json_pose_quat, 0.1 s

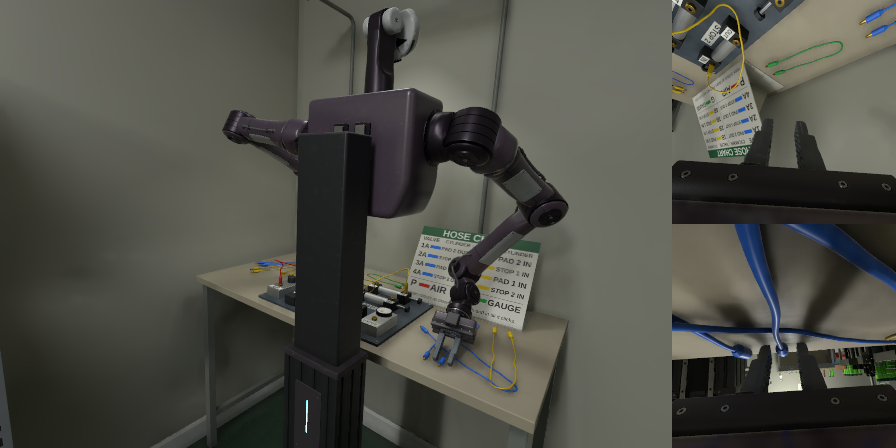R 136 -188 865, -81 -6 -58, 8 -100 0, 27. L 430 349 1128, 50 -49 -71, 71 71 1, 24. Base. Camera -677 -467 1339, 77 62 -16, 63 -78 4
{"right": {"position": [0.136, -0.188, 0.865], "rotation": [0.018, 0.889, 0.034, -0.456], "gripper": 0.027}, "left": {"position": [0.430, 0.349, 1.128], "rotation": [0.355, 0.356, 0.853, -0.142], "gripper": 0.024}, "base": [0.000, 0.000, 0.000]}

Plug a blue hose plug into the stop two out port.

{"right": {"position": [0.136, -0.188, 0.863], "rotation": [0.017, 0.891, 0.034, -0.453], "gripper": 0.000}, "left": {"position": [0.430, 0.348, 1.128]}}
